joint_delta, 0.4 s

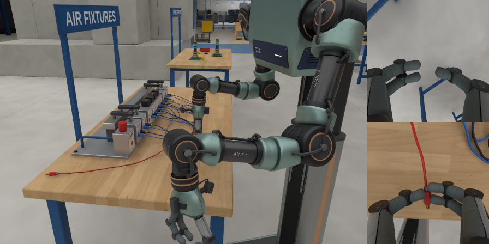R joints -22 4 126 4 -102 109, 297 -249 59, 2 0 -100, -28 -96 -1, 5, tips 0 -13 130, 12 7 130, -12 10 130. L joints 18 19 85 8 -105 -66, 493 401 87, -6 17 -98, -46 87 18, 23, tips 0 20 130, 12 -19 130, -12 -19 131. Torso joints 821. Base. Camera 622 883 584, -21 -91 -37, -97 23 -1

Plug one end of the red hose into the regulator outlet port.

R525499603492433463495t500523481i500480486m500480487 L500648410694587551499t500501500i500500500m500500500 B500500500
